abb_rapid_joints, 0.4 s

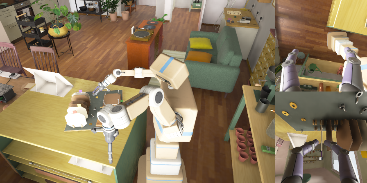R joints 59 39 -46 71 -44 -33 -12, 660 -344 152, 76 8 -64, -9 100 3, 14, tips 0 -15 146, 0 15 147. L joints 158 1 126 77 84 72 -59, 340 426 442, 0 0 -100, 0 -100 0, 126, tips 0 75 146, 0 -74 147. Torso joints 575. Base. Camera 182 969 1241, 4 -78 -63, -100 -4 -1
T_ROB_R: MoveAbsJ [59.0,38.9,-45.6,70.6,-44.3,-33.2,-11.8], vmax, fine, tool0;
T_ROB_R: g_MoveTo 14.0;
T_ROB_R: Set_thumb [0.0,-15.2,146.2];
T_ROB_R: Set_index [0.0,15.4,146.8];
T_ROB_L: MoveAbsJ [157.6,0.9,125.7,77.5,83.8,71.9,-58.7], vmax, fine, tool0;
T_ROB_L: g_MoveTo 126.1;
T_ROB_L: Set_thumb [0.0,74.5,146.0];
T_ROB_L: Set_index [0.0,-74.1,146.5];
Set_torso [575.0];
Set_base [0.0,0.0,0.0];

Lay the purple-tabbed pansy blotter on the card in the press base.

T_ROB_R: MoveAbsJ [60.1,35.0,-48.6,62.4,-38.5,-30.4,-18.3], vmax, fine, tool0;
T_ROB_R: Set_thumb [0.0,-15.9,146.3];
T_ROB_L: MoveAbsJ [157.7,0.9,125.6,77.6,83.9,71.9,-58.7], vmax, fine, tool0;
